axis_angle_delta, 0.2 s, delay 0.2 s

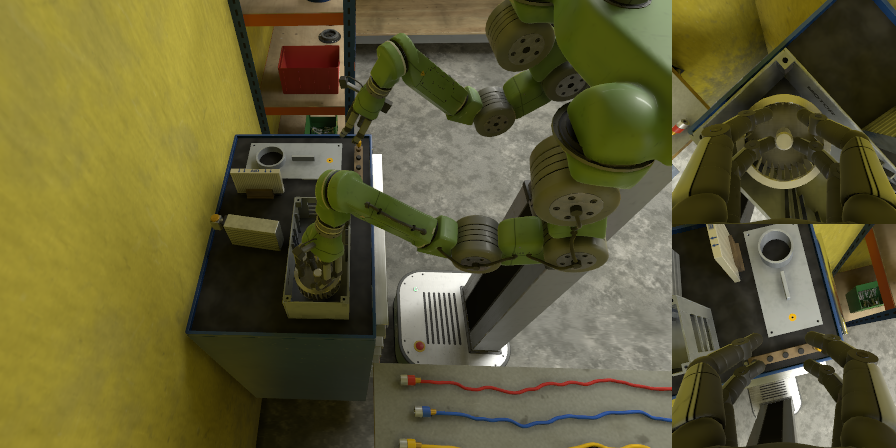R 431 -194 181, 40 -9 -91, -21 -98 1, 47, tips 18 -31 146, 18 32 146, -18 31 146, -18 -32 146. L 510 211 101, 26 26 -93, 73 -69 0, 26, tips 18 22 146, 18 -21 146, -18 -16 144, -18 17 144. Base. Camera 412 613 926, 5 -55 -83, -100 -5 -3

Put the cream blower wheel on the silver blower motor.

right position: 0.0 0.0 0.0; gripper: 4.7; thumb: 0.0 0.0 0.0; index: 0.0 0.0 0.0; middle: 0.0 0.0 0.0; ring: 0.0 0.1 0.0
left position: 0.0 0.0 -0.2; rotation: -0.83 -0.33 0.44 0.1; gripper: 3.4; thumb: 0.0 0.4 0.0; index: 0.0 -0.4 0.0; middle: 0.0 -0.1 -0.1; ring: 0.0 0.1 -0.1
base: 0.0 0.0 0.0
